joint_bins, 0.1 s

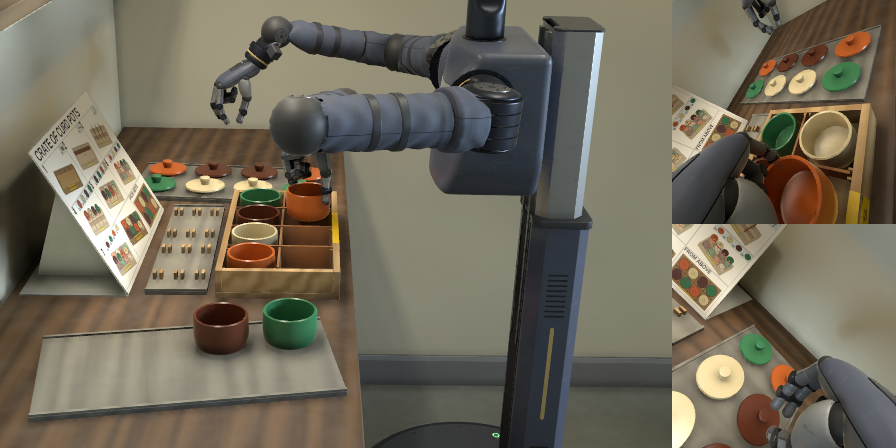R joints 54 73 -45 100 75 -65 12, 557 -408 153, 1 1 -100, 98 19 1, 15, tips 15 32 125, 24 61 125, 6 62 125, -10 40 66, -21 39 60. L joints 94 26 -101 133 50 -67 73, 370 -30 109, 1 0 -100, -71 70 -1, 53, tips 15 -1 125, 15 -93 126, 7 -45 62, -10 -43 56, -22 -42 51. Torso joints 656. Base. Camera 327 1789 762, -1 -93 -37, -100 0 2

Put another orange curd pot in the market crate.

128 128 128 128 128 128 128 40 128 128 128 128 128 128 128 128 128 128 128 128 128 128 128 122 128 124 126 120 129 128 101 128 128 128 128 128 128 128 128 128 128 128 128 128 128 128 128 128 128 128
